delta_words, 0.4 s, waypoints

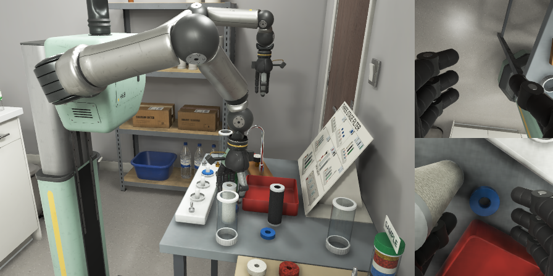R 80 516 921, -6 100 -3, -42 1 91, 56, tips 0 -37 145, 23 35 147, 0 36 146, -23 36 147. L 247 326 1502, 0 100 -1, -9 -1 -100, 52, tips 0 36 145, 23 -33 147, 0 -34 146, -23 -34 146. Base. Camera 1429, 0 34 94, 100 0 0

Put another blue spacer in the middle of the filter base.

R right 2 down 45 near 2 tipaway 0 open 1t500500500i500500500m500500500r500500500 L left 1 open 1t500501500i500500500m500500500r500500500 B500500500
